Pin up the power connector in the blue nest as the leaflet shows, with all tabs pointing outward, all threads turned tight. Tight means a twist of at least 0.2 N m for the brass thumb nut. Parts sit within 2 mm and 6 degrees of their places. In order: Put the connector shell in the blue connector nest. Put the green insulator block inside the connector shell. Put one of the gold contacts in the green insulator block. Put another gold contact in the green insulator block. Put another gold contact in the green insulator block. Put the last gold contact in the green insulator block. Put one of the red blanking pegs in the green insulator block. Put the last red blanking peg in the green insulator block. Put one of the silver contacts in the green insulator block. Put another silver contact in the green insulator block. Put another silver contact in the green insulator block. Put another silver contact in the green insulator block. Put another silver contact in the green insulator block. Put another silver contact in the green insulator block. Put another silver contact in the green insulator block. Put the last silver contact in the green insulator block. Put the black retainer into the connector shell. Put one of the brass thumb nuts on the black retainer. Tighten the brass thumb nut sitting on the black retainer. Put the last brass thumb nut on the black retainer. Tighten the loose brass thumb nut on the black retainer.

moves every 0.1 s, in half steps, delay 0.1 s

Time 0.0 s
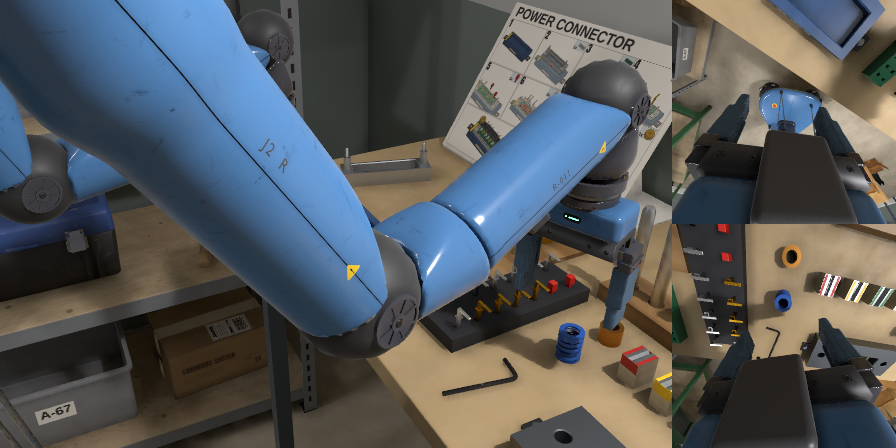C530 R560618399500600500572500430094e500577350 L475618459500600500572500430094e414584415

hold
R489498490
R475498474501502498500
R462498456504504497500
R448496442504504496500
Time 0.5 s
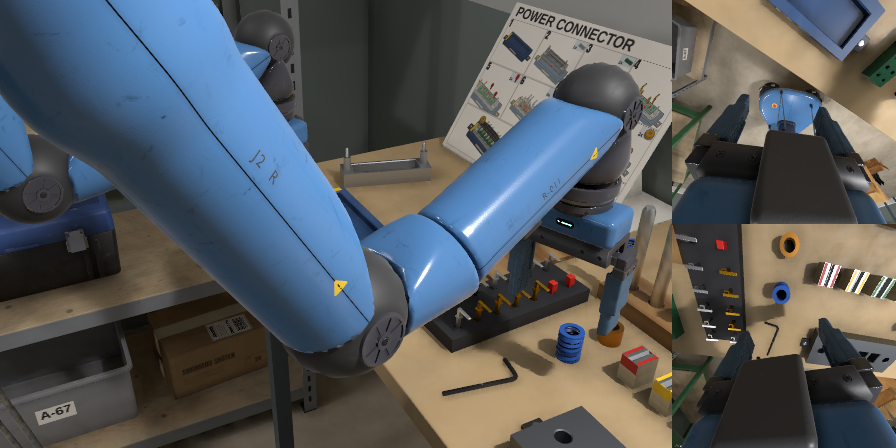C530 R557618395501600500571500430094e497579347 L476618459500600500572500430094e414584415

R448496442
R456496453502502496500
R472498470
hold
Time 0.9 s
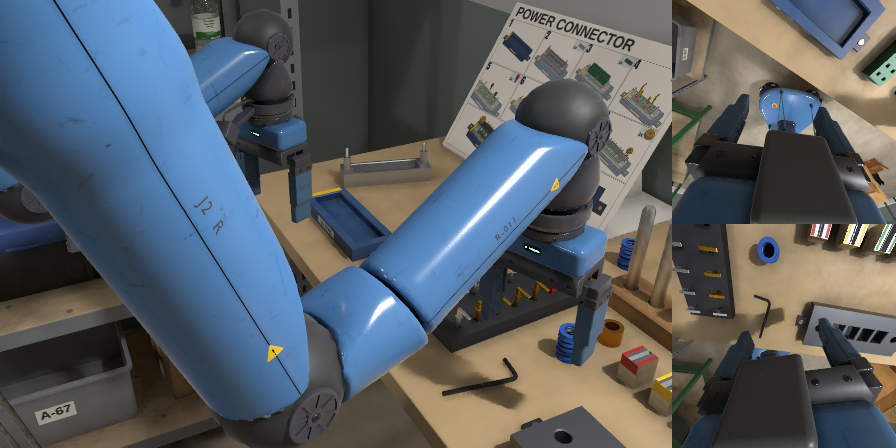C530 R547617383504600503569499428094e486586337 L475618459500600500572500430094e414584415

hold
hold
hold
R498498499 B502500500
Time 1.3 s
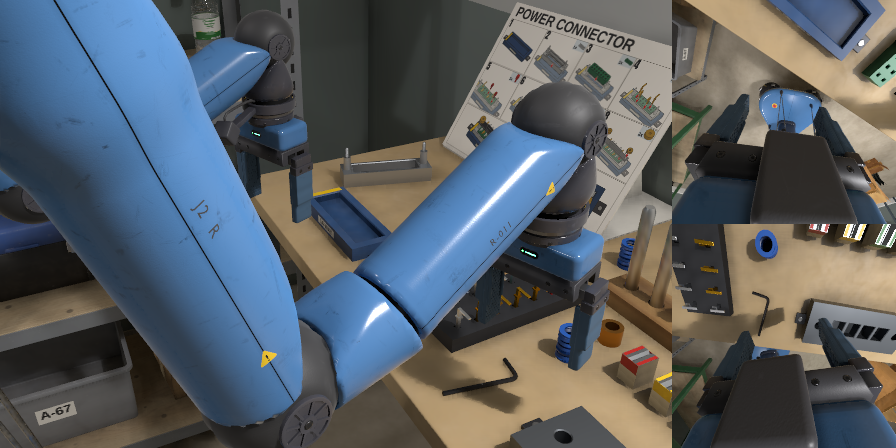C530 R547617383504600503569499428094e484586336 L476618459500600500572500430094e414584415

B506500500
B511500500
B516500500
B522500500
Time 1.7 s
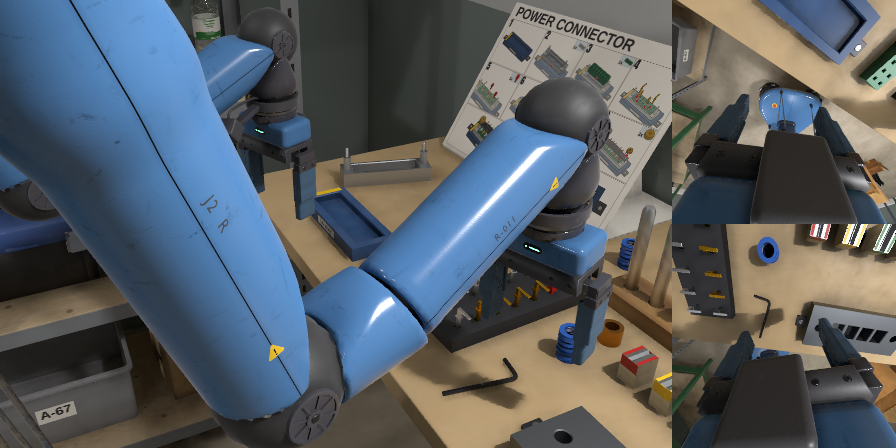C530 R548616385504600503569499428094e486586338 L477617461500600500572500430094e415584417

B526500500
B529500500
B531500500
B533500500
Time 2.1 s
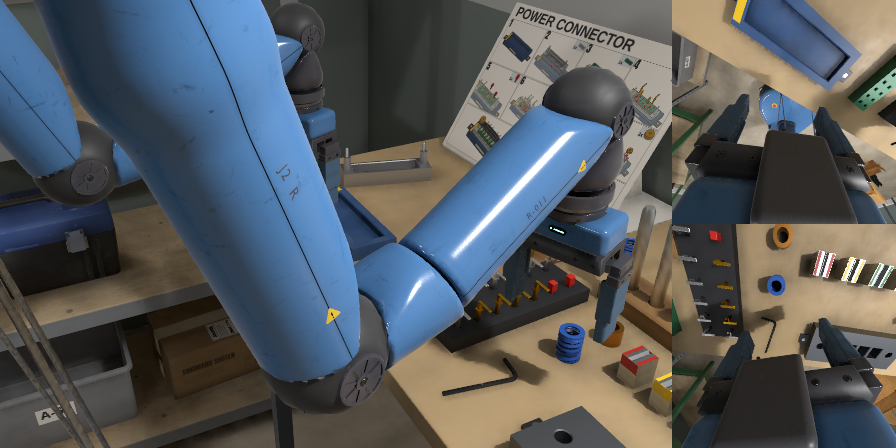C530 R557617394504600503569499428094e494586346 L486618470500600500572500430094e423584424

B533500501
B533500501
B531500500
B529500500
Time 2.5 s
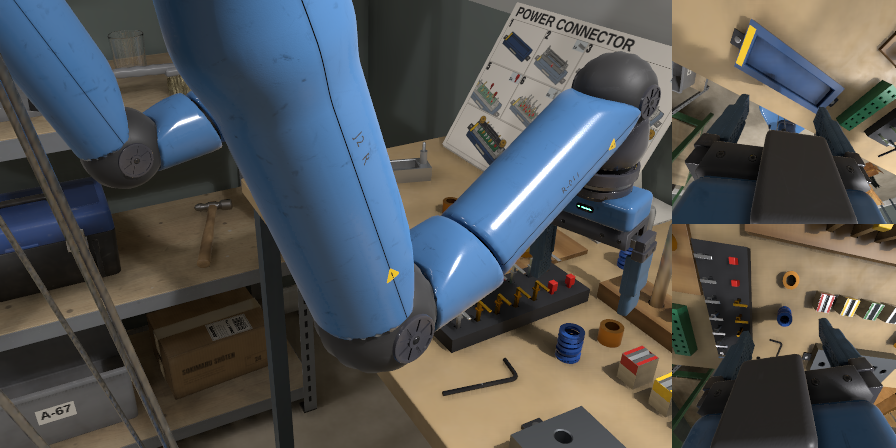C530 R567617405504600503570499428094e504586356 L496618481500600500572500430094e433584435

B526500500
B522500500
B517500500
B512500500
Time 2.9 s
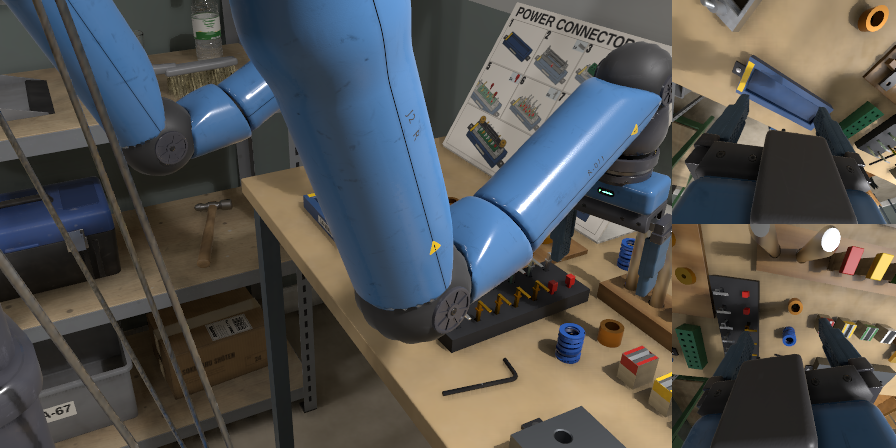C530 R575617413504600503570499428094e512586365 L504618488500600500572500430094e441584443

B506500500
hold
hold
L509498522500514500464
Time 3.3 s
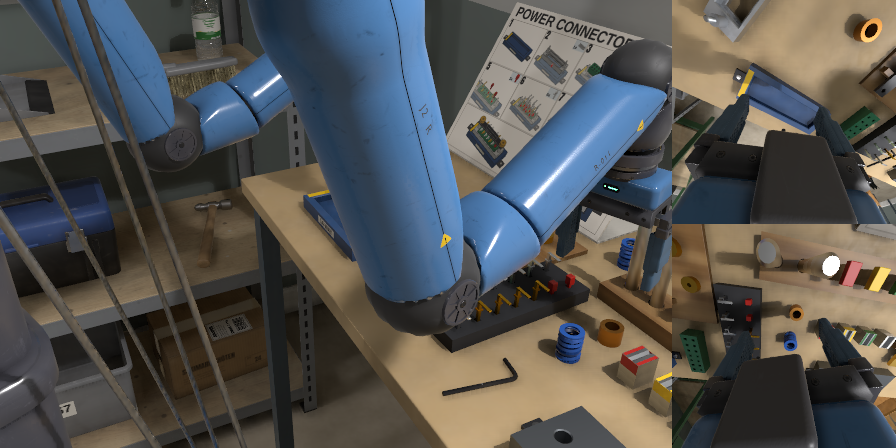C530 R576617414504600503570499428094e515586367 L506618490500600500572500430094e444584446

L522498554500530500500
L534500578500542500500
L541500592500548500500
L542498598500552500500
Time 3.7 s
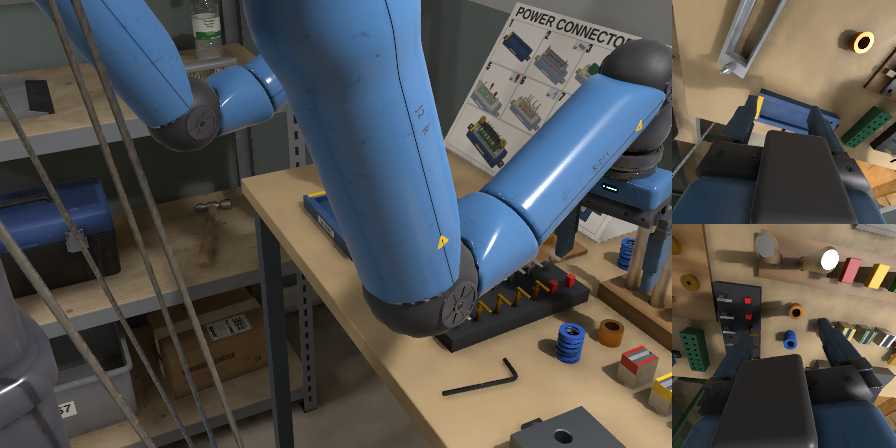C530 R576617414504600503570499428094e514586367 L511618503500600499552500415066e449580452

L540498594501552498500
L534510580503546499500
L526526560503534499500
L514540534501520498500
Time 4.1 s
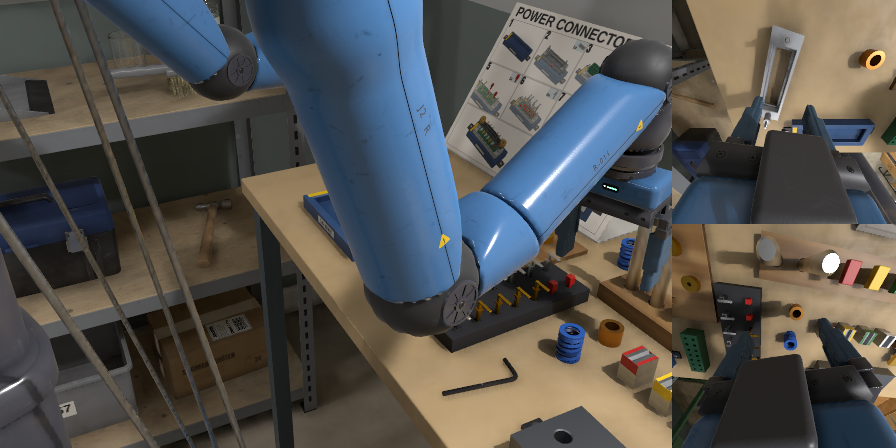C530 R576617414504600503570499428094e514586367 L518620522499600499519500402058e460568466

L505546512
L501532503
hold
hold
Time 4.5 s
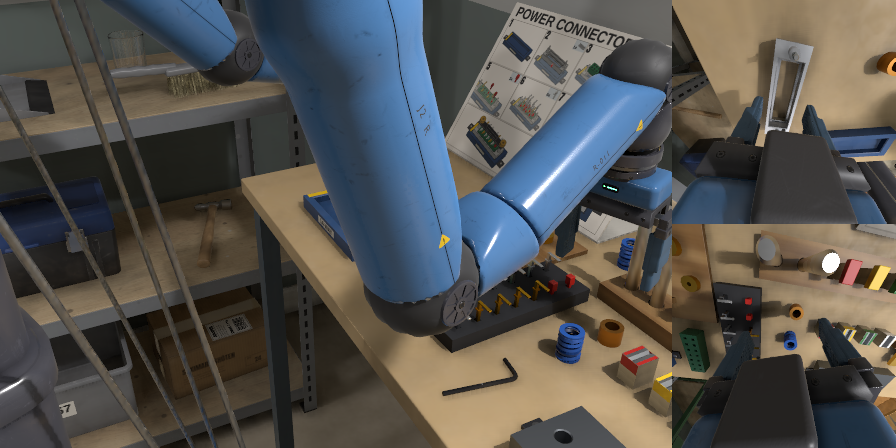C530 R576617414504600503570499428094e514586367 L520628525500600499513499401058e462564470

hold
L500512500
L500526500
L500530500502502501500
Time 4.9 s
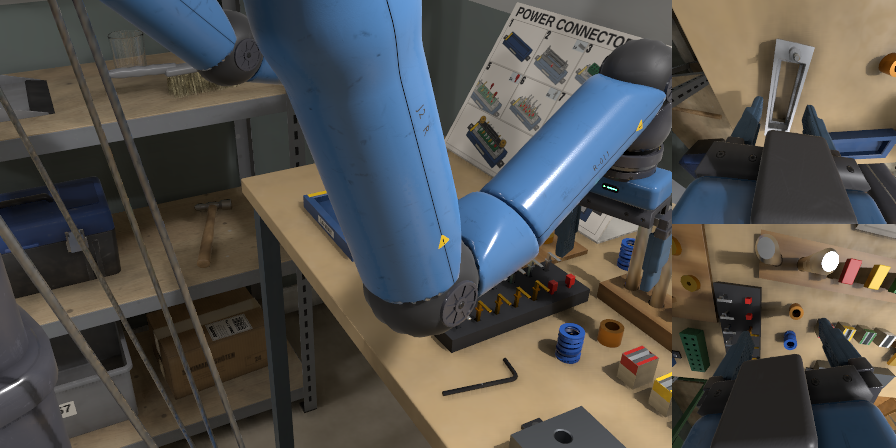C530 R576617414504600503570499428094e514586367 L520630525500600500513500401058e462564470

L500526500
L500524500501500498500
L498522499
L498512499
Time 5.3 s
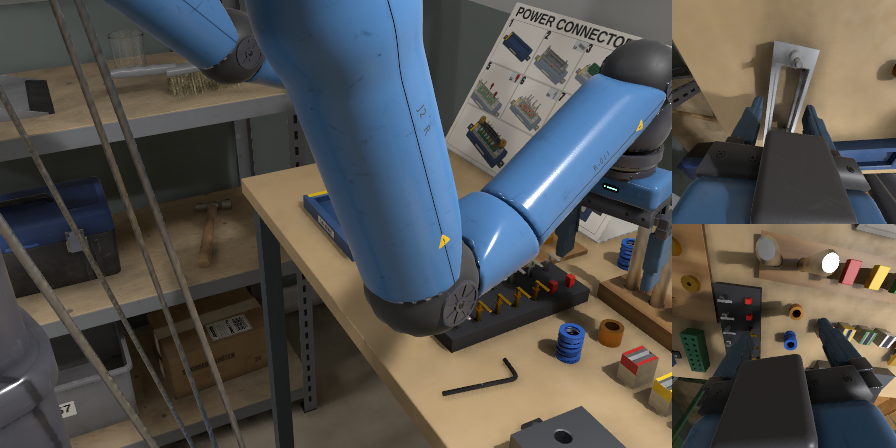C530 R576617414504600503570499428094e514586367 L520636525500600500513500401058e462563470

hold
L500500500
L498500499500500500460
L498500499500500500460
L500498500500500500460
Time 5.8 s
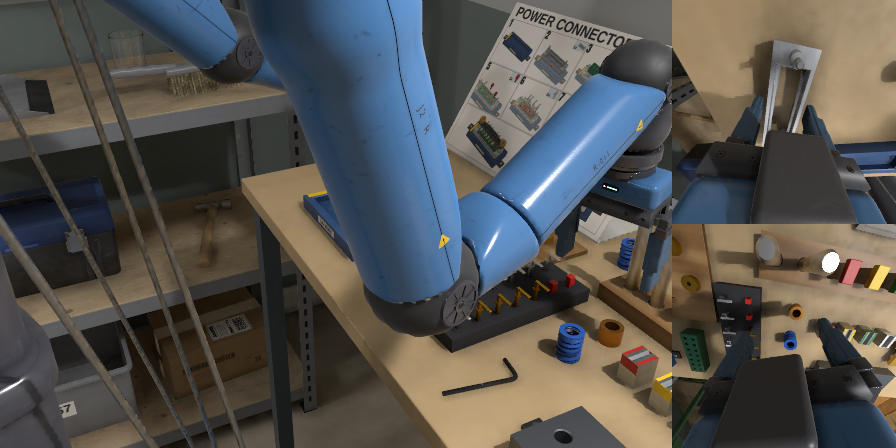C530 R576617414504600503570499428094e514586367 L519637525500600500513500401058e462563470

L500498500500500500460
L500498500500500500490
L500498500500500500490
L500496500500500500490
L500482500
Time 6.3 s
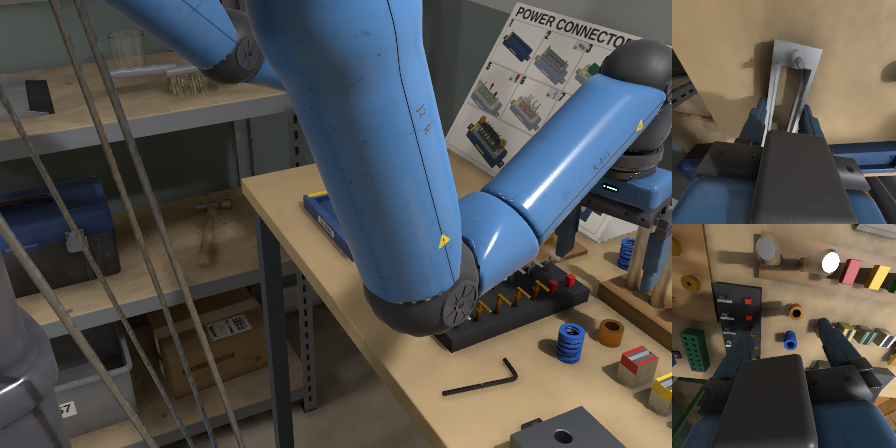C530 R576617414504600503570499428094e514586367 L519637525500600500513500401046e462563470

L500466500
L500458500
L501458498
L501474498
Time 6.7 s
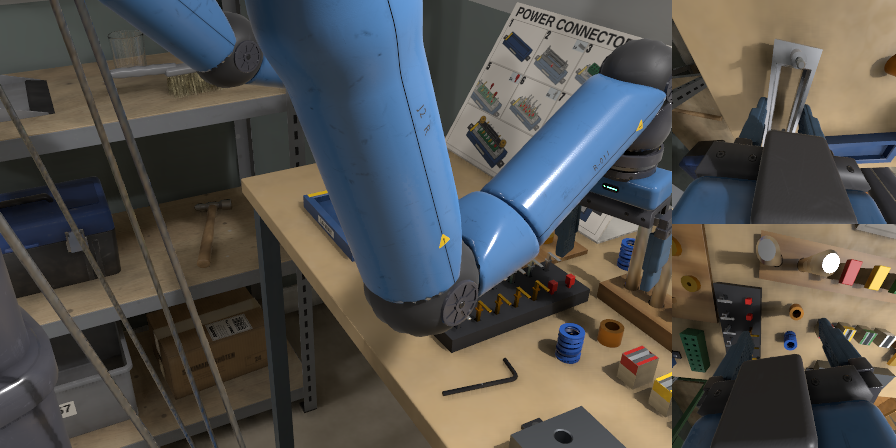C530 R576617414504600503570499428094e514586367 L520630525500600500513500401046e462564470

L498490499
hold
L500498500
L500494500
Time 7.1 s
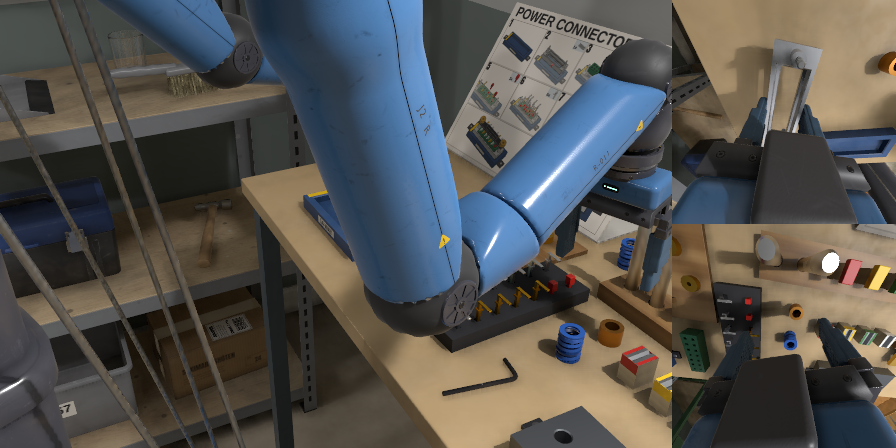C530 R576617414504600503570499428094e514586367 L519628525500600500513500401046e461565469

L499472497
L497448492500506500500
L486440466500528500500
L473448439499552502500
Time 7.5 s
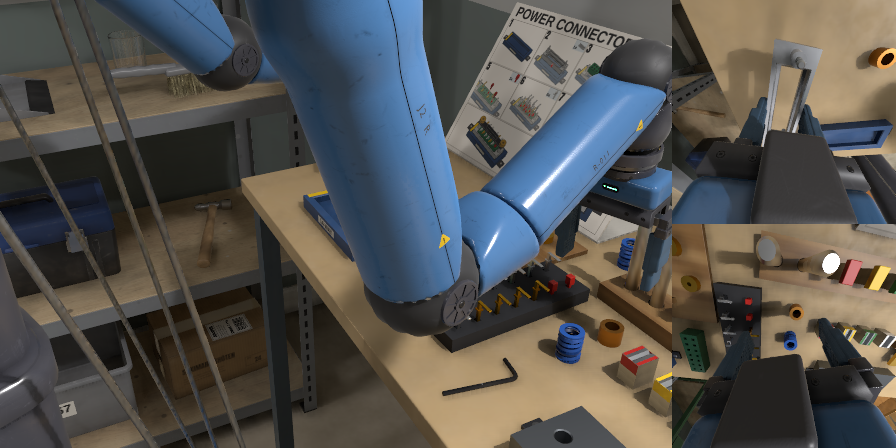C530 R576617414504600503570499428094e514586367 L519620524501600501508500400046e461565469

L463470418499568502500
L459490408499576502500
L457500404500580500500
L459500405500582500500
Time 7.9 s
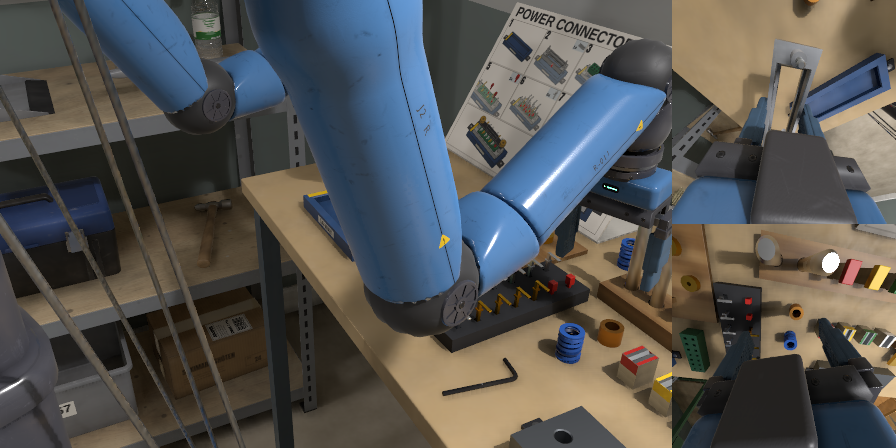C530 R576617414504600503570499428094e515586367 L511615505500600501457501410046e453576458

L458500407504580496500
L458502411508576493500
L468514430503558499500
L481528457497536505500
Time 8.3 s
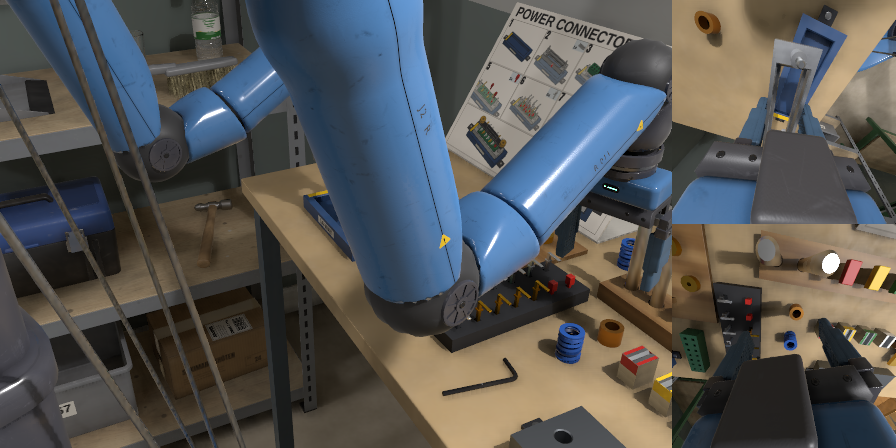C530 R576617414504600503570499428094e515586367 L503616486505600504414506449046e440585443

L494538481495518506500
L500544496495506506500
L502544501
L500538500
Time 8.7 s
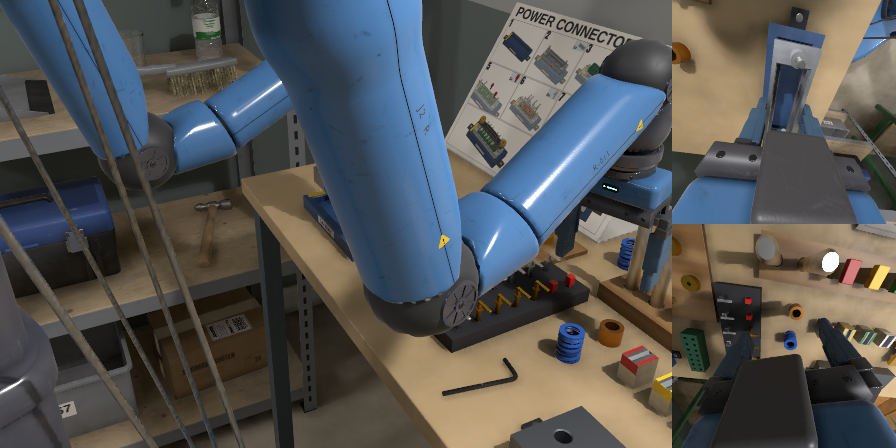C530 R576617414504600503570499428094e514586367 L501625482500600500409500460046e437587440

L499520497
L499504497
hold
hold
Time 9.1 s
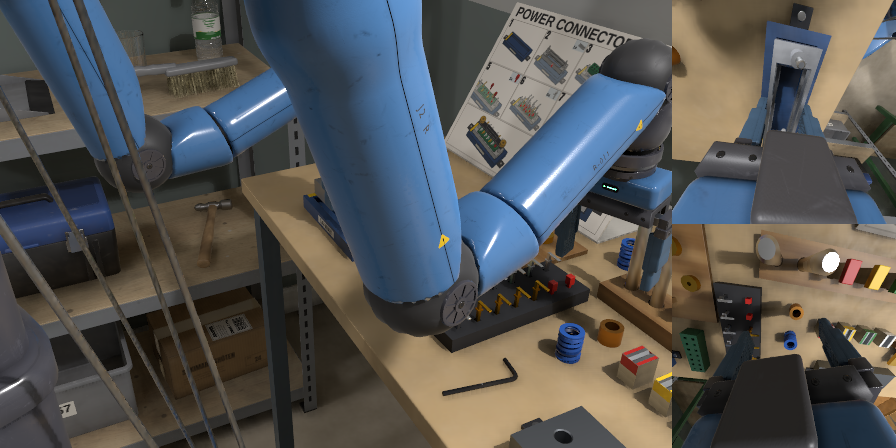C530 R576617414504600503570499428094e514586367 L501629482500600500409500459046e436587439

L499504502498500499500
L497510501
L497512501
L498510499501502498500
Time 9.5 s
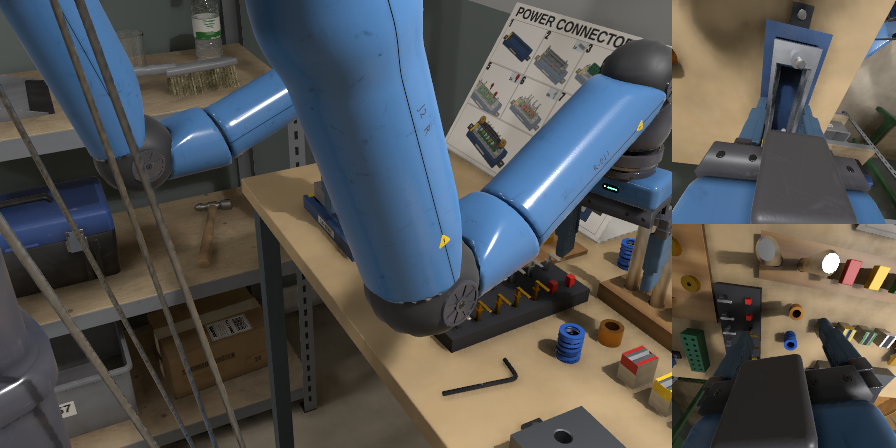C530 R576617414504600503570499428094e514586367 L501631482501600499409500459046e435587439

L498514499
L498516499
L500510500
hold
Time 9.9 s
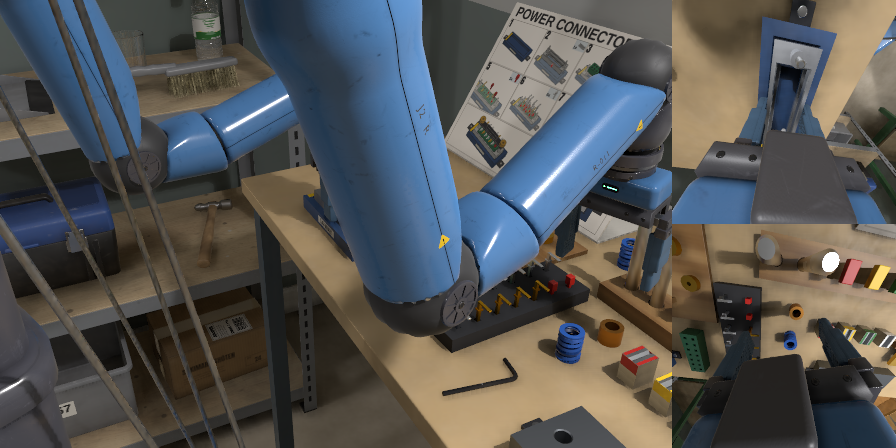C530 R576617414504600503570499428094e514586367 L501634482501600499408501460046e434587438

L500500500500500500500
hold
L500502500500500500510
L500502500500500500508
R496500503500500500460 L500500500
R477500515501506498460 L500484500
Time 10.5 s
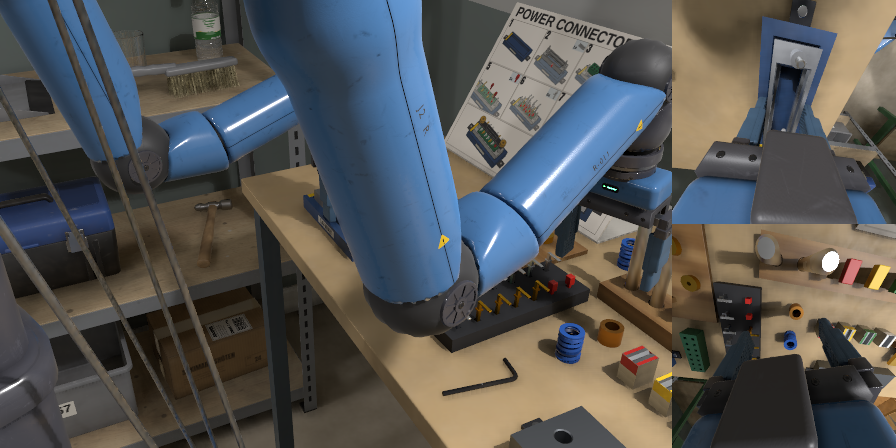C530 R576617414504600503570499428094e514586367 L501634482501600499408500460056e435587439

R454500528501510498460 L500462500
R432500542503514499460 L496444500500498500500
R417500550504518500473 L486434502502494501500
R410500553504520502500 L457442510504478496500
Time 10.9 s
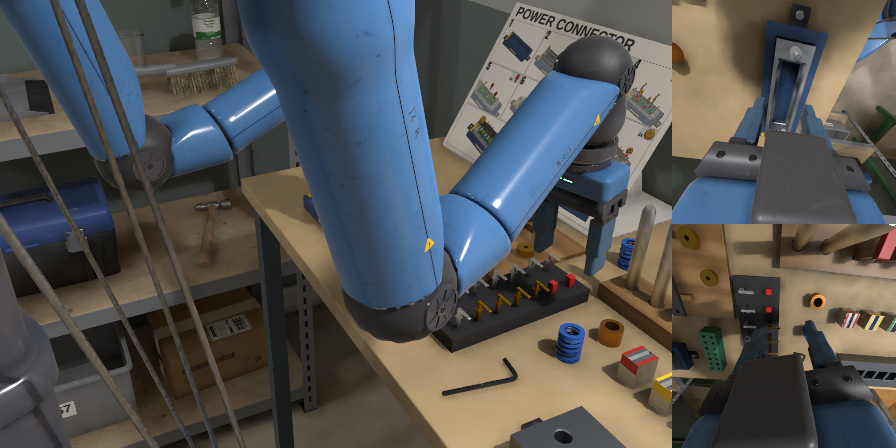C530 R565617421505600504563500422054e510587367 L500625482501600500409501459054e436587439

R412500554504520502500 L427458517506462488500
R412502554503518504500 L407478520505452489500
R412500554503518504500 L401492524501446494500
R412500554503520504500 L400500525499446497500
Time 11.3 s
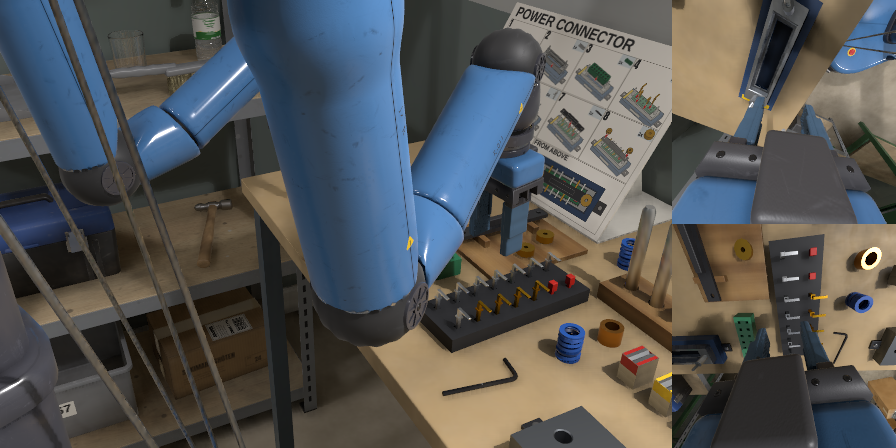C530 R545617433505600505551502414046e504588367 L484617485507600505425509434054e426589435

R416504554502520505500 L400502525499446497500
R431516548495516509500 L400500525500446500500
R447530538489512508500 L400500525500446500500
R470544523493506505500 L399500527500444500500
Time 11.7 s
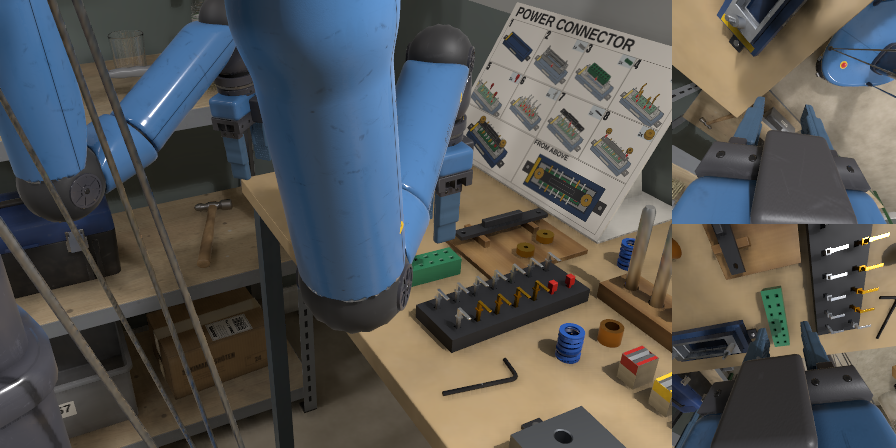C530 R528620443501600502539501408046e501588371 L462617491507599507458509410054e417590427

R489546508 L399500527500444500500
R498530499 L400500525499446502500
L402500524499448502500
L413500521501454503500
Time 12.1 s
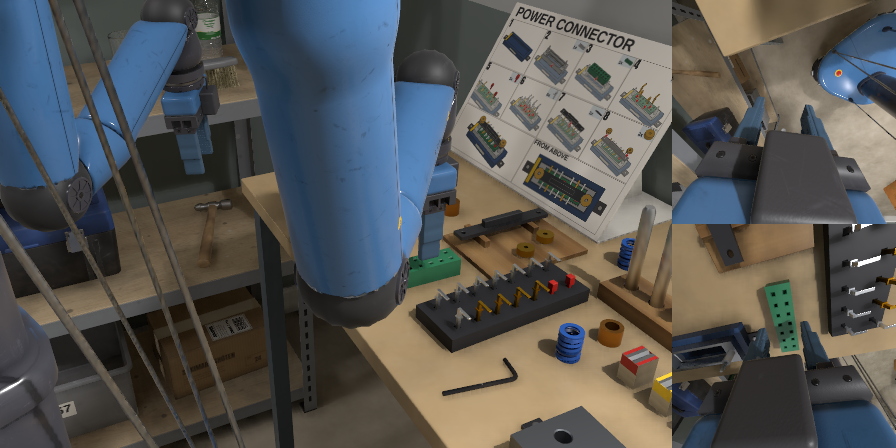C530 R525628445500600500537500407046e500587372 L440617496505600509498509400054e414590422

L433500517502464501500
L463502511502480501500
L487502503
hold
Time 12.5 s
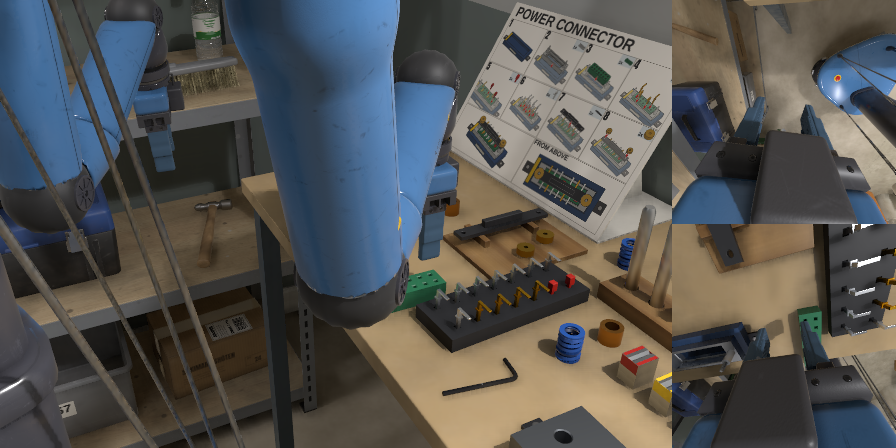C530 R525627445500600500537500407046e500588372 L428617499502599510520510402054e415590420

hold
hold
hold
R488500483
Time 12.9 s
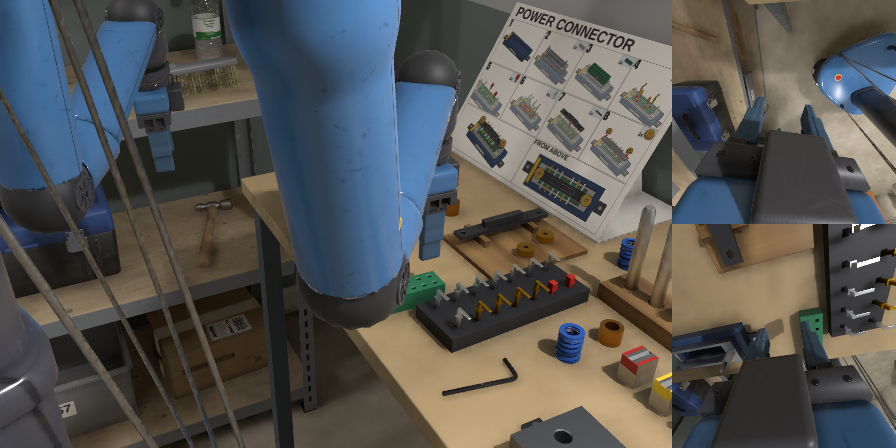C530 R525627445500600500537500407046e500588372 L428617499502599511520510402054e415590420

R477500466
R465500449
R459498439
R461500444
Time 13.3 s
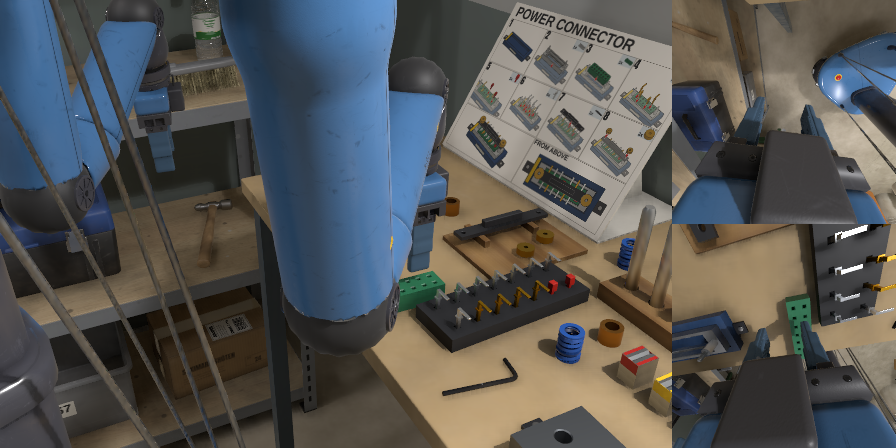C530 R520628437500600500537500407046e497589365 L428617499502599510520510402054e415590420

R472500459
R486500479
hold
hold
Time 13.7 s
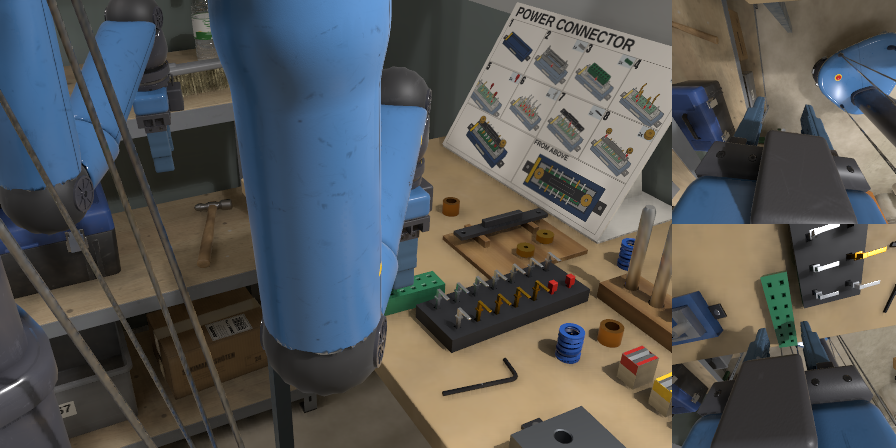C530 R515627429500600500537500407046e494590355 L428617499502599511520510402054e415590420

hold
R500512500
R499524497
R499526497
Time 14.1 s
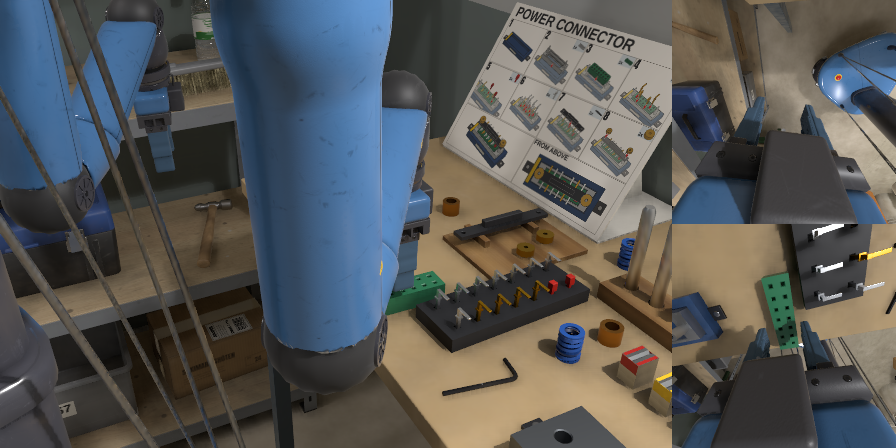C530 R515629429500600500537500407046e494590355 L428617499502599511520510402054e415590420

R500524500
R500524500
R500520500
R500512500
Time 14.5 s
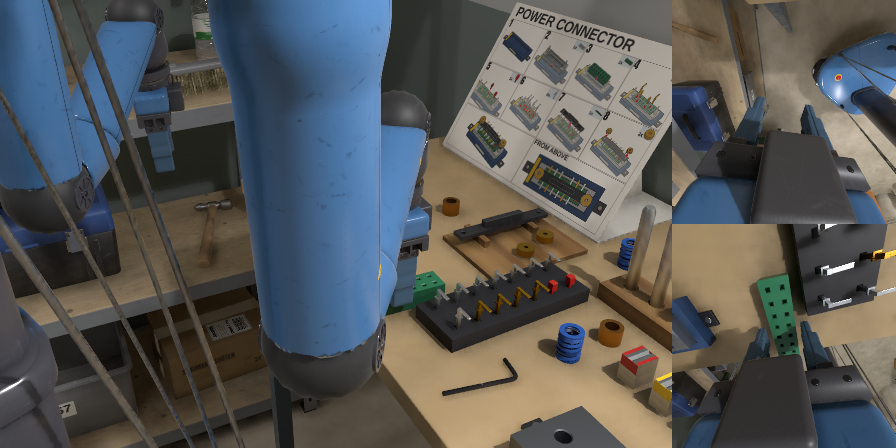C530 R515635429500600500537500407046e494590353 L428617499502599511520510402054e415590420

hold
hold
R500498500500500500460
R500498500500500500460
R500498500500500500460
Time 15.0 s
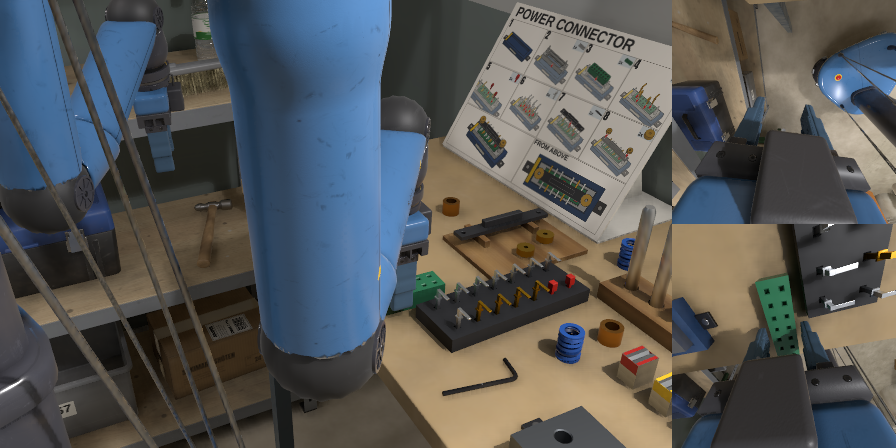C530 R515636429500600500537500407046e494590353 L428617499502599511520510402054e415590420

hold
R500500500500500500466
hold
R500498500
R500484500
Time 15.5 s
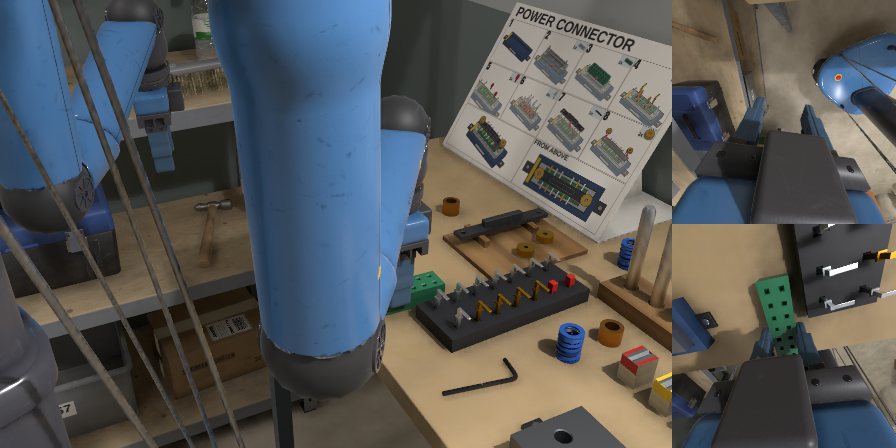C530 R515636429500600500537500407034e494590353 L428617499502599511520510402054e415590420

R500466500
R500458500
R500462500
R500476500
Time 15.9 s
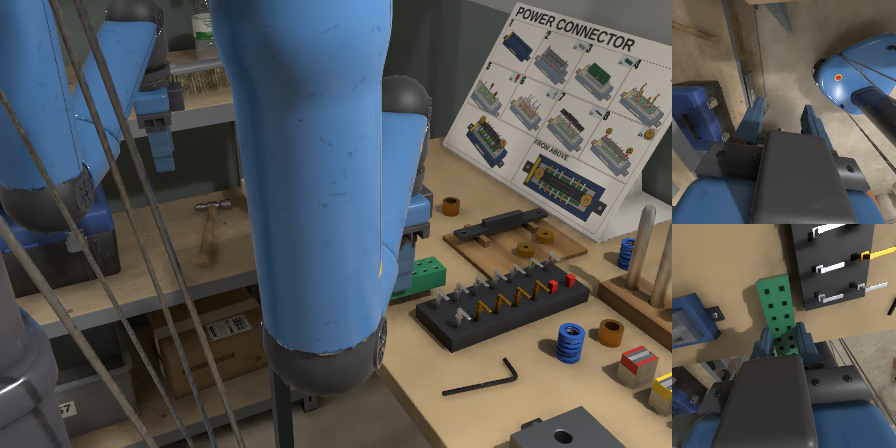C530 R515629429500600500537500407034e494590354 L428617499502599511520510402054e415590420

hold
hold
hold
R498470499505502498500
R497444505513506496500
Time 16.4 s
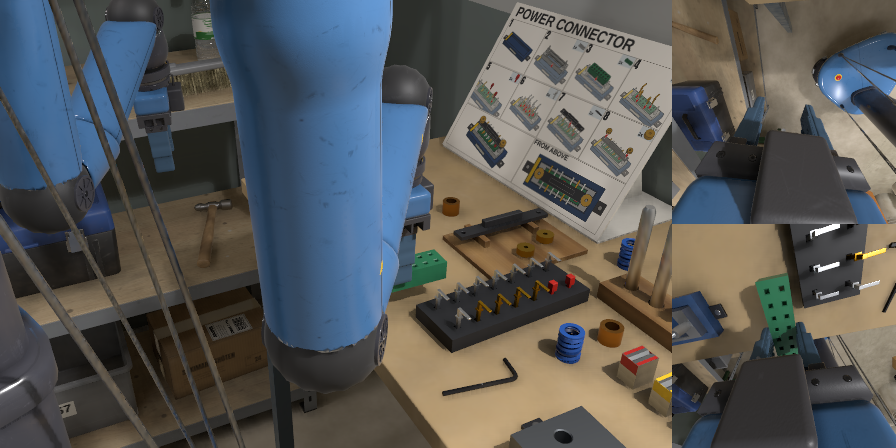C530 R515627429500600500537500407034e494590355 L428617499502599511520510402054e415590420

R489440535517530497500
R482452567514556503500
R476472591507572508500
R474492604499580511500
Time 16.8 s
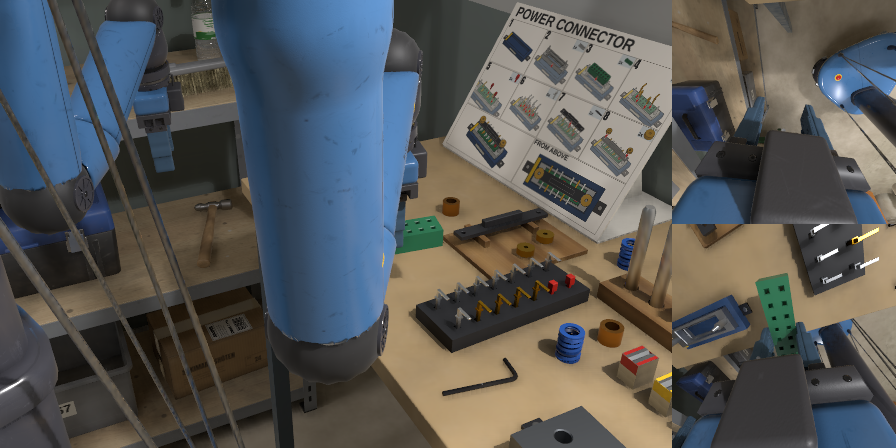C530 R512615437502599510515510402034e495590360 L428617498502599511520510403054e415590420

R474500608493582510500
R475498606489582508500
R473496605490582506500
R474498604491582504500
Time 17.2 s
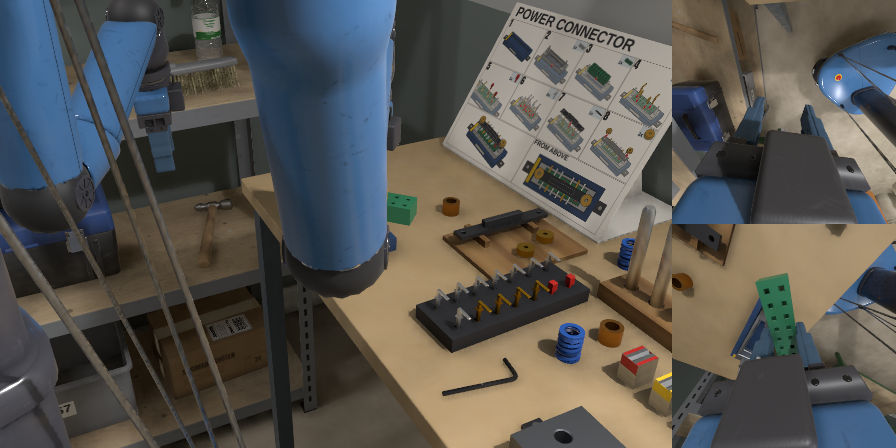C530 R507615460501600504454504411034e497584383 L428617499502599511520510402054e415590420

R475500597496578503500
R479504586500568500500
R487520556503544499500
R494536524503520499500
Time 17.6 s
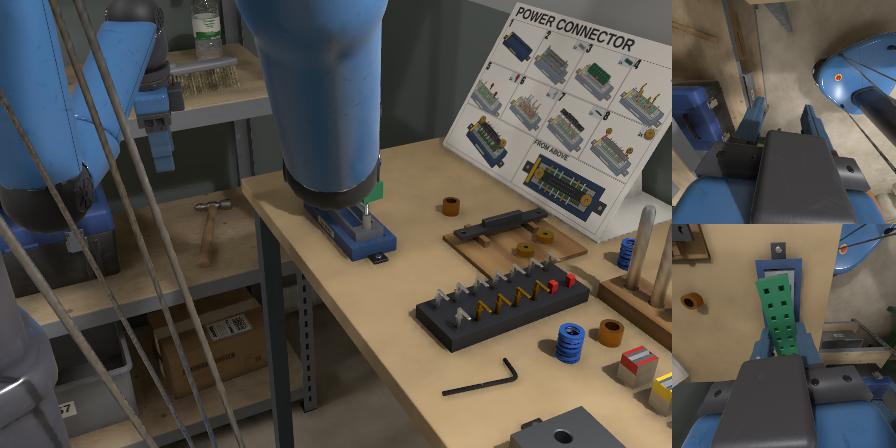C530 R501615481500600499413500451034e496573404 L428617499502599511520510402054e415590420

R498546504502508501500
R501542498
R501526498
R501508498
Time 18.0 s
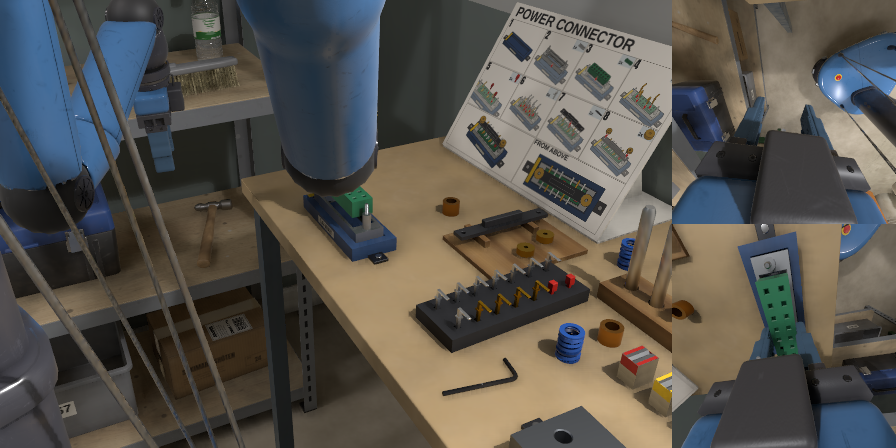C530 R500624485500600500408500460034e496572405 L428617499502599511520510402054e415590420

hold
hold
R500506500498500499500
R501512498
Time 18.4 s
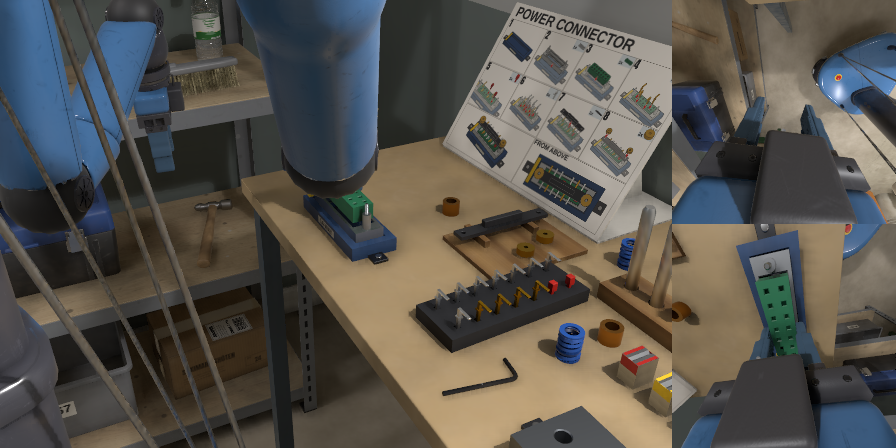C530 R500625485500600500408500460034e496573405 L428617499502599510520510402054e415590420

R501512498
R500512500
R500518500
R500520500
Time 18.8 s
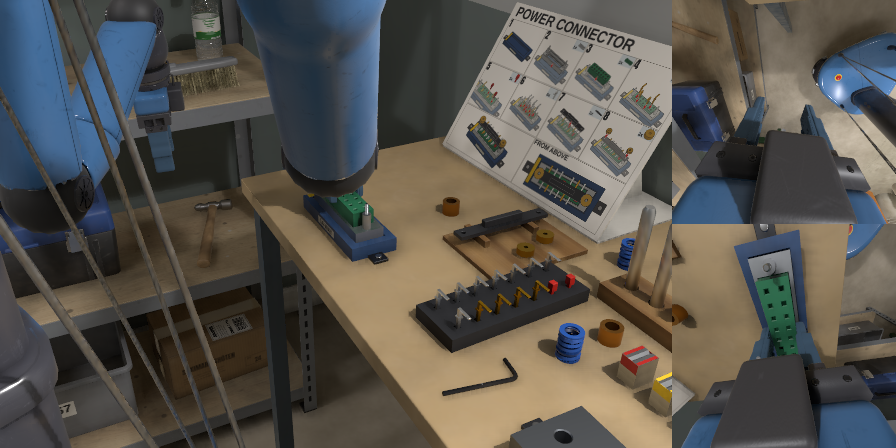C530 R500628485500600500408500460034e496572405 L428617499502599511520510402054e415590420

R501512498
hold
R501502498500498500500
hold
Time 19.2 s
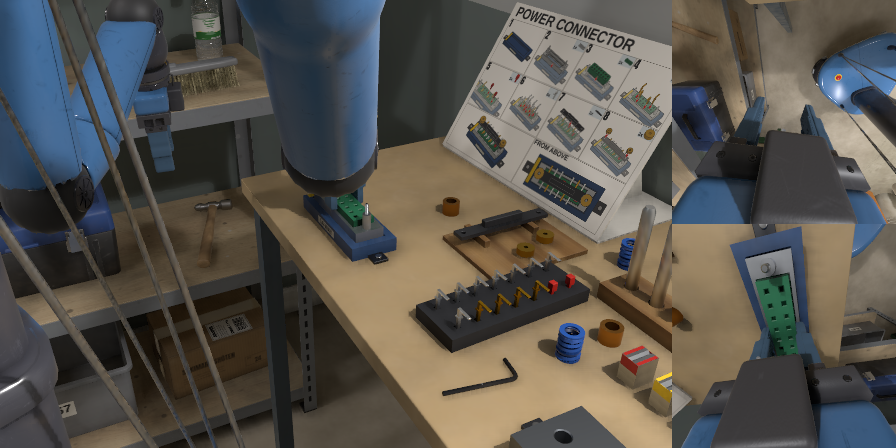C530 R500631485500600500409500460034e496572405 L428617499502599511520510402054e415590420

hold
R500502500500500500510
R500502500500500500508
hold
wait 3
